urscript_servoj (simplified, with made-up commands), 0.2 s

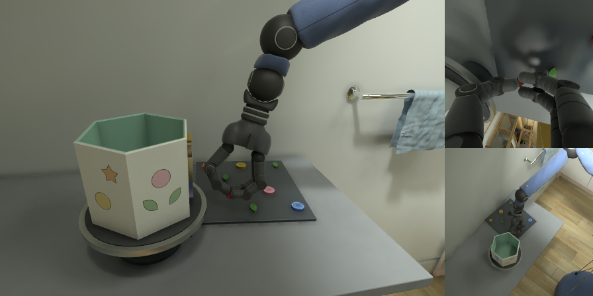R joints 90 40 -119 96 -45 11 -94, 759 -163 59, -5 36 -93, -50 -82 -29, 0, tips 0 -13 159, 15 8 161, -15 10 161. Torso joints 820. Camera 346 129 408, 76 -50 -42, -54 -84 2
servoj([1.5701, 0.6948, -2.0757, 1.6762, -0.7919, 0.1894, -1.6368])
rq_move(255)
set_thumb([0.000, -0.013, 0.159])
set_index([0.015, 0.008, 0.161])
set_middle([-0.015, 0.010, 0.161])
set_torso([0.820])

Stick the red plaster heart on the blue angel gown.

servoj([1.4874, 0.8372, -1.9970, 1.7317, -0.5665, 0.3270, -1.7096])
set_thumb([0.000, -0.010, 0.157])
set_index([0.015, 0.005, 0.159])
set_middle([-0.015, 0.008, 0.159])
set_torso([0.819])
